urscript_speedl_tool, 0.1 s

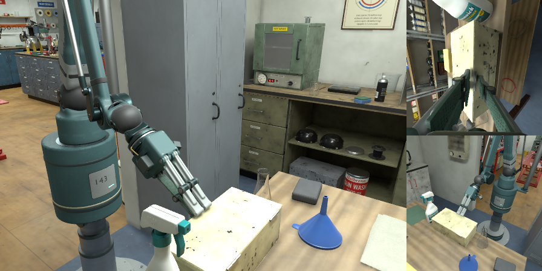R -21 435 650, 63 62 -47, -49 79 37, 23. Camera 552, 0 35 94, 100 0 0

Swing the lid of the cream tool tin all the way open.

speedl(in_tool([0.000, 0.000, 0.000, 0.00, 0.00, 0.00]), a=5)
rq_move(255)
